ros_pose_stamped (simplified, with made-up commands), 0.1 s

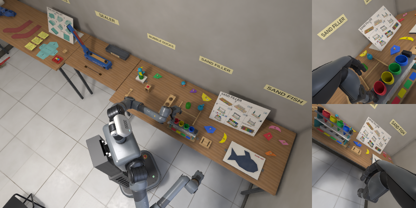R 434 -358 151, -1 0 -100, 92 39 -1, 22, tips 17 27 123, 25 66 125, 6 66 125, -13 40 67. L 517 137 228, 0 -3 -100, -95 -31 1, 60, tips 17 -9 123, 27 -85 125, 6 -85 125, -13 -41 66. Base. Camera 140 -463 1798, 15 44 -89, 91 -41 -5
right_pose: {position: {x: 0.4337, y: -0.3578, z: 0.1506}, orientation: {x: -0.554, y: -0.832, z: 0.003, w: 0.002}}
right_gripper: {position: 0.0224}
right_thumb: {thumb_x: 0.0166, thumb_y: 0.0274, thumb_z: 0.1235}
right_index: {index_x: 0.0253, index_y: 0.0664, index_z: 0.1246}
right_middle: {middle_x: 0.0056, middle_y: 0.0660, middle_z: 0.1247}
right_ring: {ring_x: -0.0131, ring_y: 0.0403, ring_z: 0.0668}
left_pose: {position: {x: 0.5165, y: 0.1374, z: 0.2285}, orientation: {x: 0.809, y: -0.588, z: 0.011, w: 0.013}}
left_gripper: {position: 0.0599}
left_thumb: {thumb_x: 0.0166, thumb_y: -0.0086, thumb_z: 0.1234}
left_index: {index_x: 0.0270, index_y: -0.0852, index_z: 0.1250}
left_middle: {middle_x: 0.0056, middle_y: -0.0848, middle_z: 0.1246}
left_ring: {ring_x: -0.0131, ring_y: -0.0405, ring_z: 0.0658}
base: {forward: 0.0000, left: 0.0000, turn_left: 0.000}

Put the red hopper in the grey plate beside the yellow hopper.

right_pose: {position: {x: 0.4339, y: -0.3577, z: 0.1507}, orientation: {x: -0.554, y: -0.832, z: 0.003, w: 0.002}}
right_thumb: {thumb_x: 0.0166, thumb_y: 0.0275, thumb_z: 0.1235}
right_index: {index_x: 0.0254, index_y: 0.0664, index_z: 0.1246}
right_middle: {middle_x: 0.0056, middle_y: 0.0661, middle_z: 0.1247}
right_ring: {ring_x: -0.0133, ring_y: 0.0402, ring_z: 0.0669}
left_pose: {position: {x: 0.5163, y: 0.1458, z: 0.2584}, orientation: {x: 0.809, y: -0.588, z: 0.010, w: 0.014}}
left_gripper: {position: 0.0601}
left_thumb: {thumb_x: 0.0167, thumb_y: -0.0087, thumb_z: 0.1235}
left_index: {index_x: 0.0269, index_y: -0.0854, index_z: 0.1250}
left_middle: {middle_x: 0.0056, middle_y: -0.0850, middle_z: 0.1247}
left_ring: {ring_x: -0.0132, ring_y: -0.0403, ring_z: 0.0665}
